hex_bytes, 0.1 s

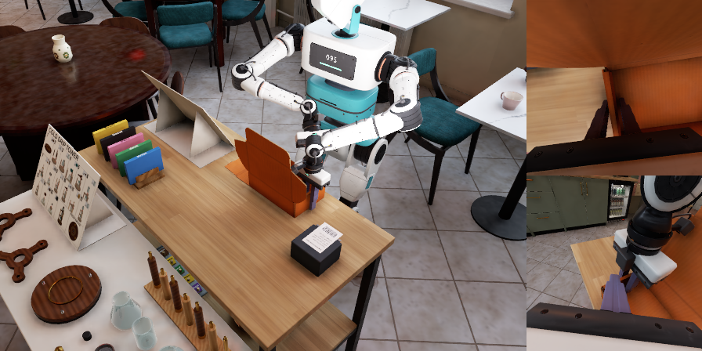R 207 1034 1230, 12 61 -78, -99 1 -15, 0. L 172 1124 1183, 0 100 0, -69 0 73, 25. Base. Camera 1943, 0 64 77, 100 -1 0

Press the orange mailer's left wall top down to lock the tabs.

7D68CB7357E27C483EFE17F47F5803800800800D7E800800800
